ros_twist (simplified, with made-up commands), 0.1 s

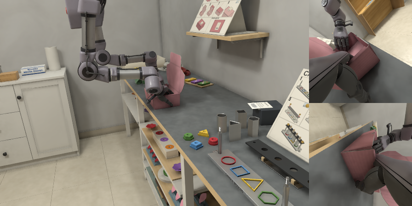R 384 -125 822, 65 3 -76, -2 100 3, 11, tips 16 39 123, 22 65 124, 5 65 124, -12 66 121, -32 67 109. L 356 117 816, 10 -2 -99, 4 100 -2, 96, tips 15 12 123, 25 -99 126, 5 -107 125, -16 -107 122, -39 -101 104. Base. Camera 49 -1466 1318, 17 93 -33, 98 -21 -8

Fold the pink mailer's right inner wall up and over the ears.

right_twist: {linear: {x: -0.003, y: -0.001, z: -0.003}, angular: {x: -0.05, y: 0.01, z: -0.01}}
right_gripper: {position: 0.010}
right_thumb: {thumb_x: -0.001, thumb_y: -0.012, thumb_z: -0.001}
right_index: {index_x: 0.000, index_y: 0.000, index_z: 0.000}
right_middle: {middle_x: 0.000, middle_y: 0.000, middle_z: 0.000}
right_ring: {ring_x: 0.000, ring_y: 0.000, ring_z: 0.000}
right_little: {little_x: 0.000, little_y: 0.000, little_z: 0.000}
left_twist: {linear: {x: 0.000, y: 0.000, z: 0.000}, angular: {x: 0.00, y: 0.00, z: 0.00}}
left_gripper: {position: 0.096}
left_thumb: {thumb_x: 0.000, thumb_y: 0.000, thumb_z: 0.000}
left_index: {index_x: 0.000, index_y: 0.000, index_z: 0.000}
left_middle: {middle_x: 0.000, middle_y: 0.000, middle_z: 0.000}
left_ring: {ring_x: 0.000, ring_y: 0.000, ring_z: 0.000}
left_little: {little_x: 0.000, little_y: 0.000, little_z: 0.000}
cmd_vel: {linear: {x: 0.000, y: 0.000}, angular: {z: 0.00}}
